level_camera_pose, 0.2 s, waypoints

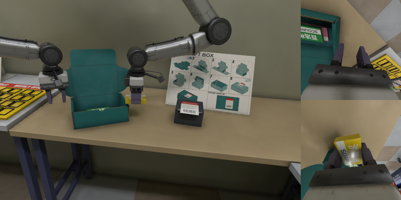R -44 344 758, 0 100 0, 9 0 -100, 52. L -346 335 698, 0 100 0, -93 0 -37, 37. Base. Camera 457, 2 42 91, 100 -5 0
R489586440500600500509500400052 L413584425500600500407500463037 B500500500

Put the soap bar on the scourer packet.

R474586441500600500519500402046
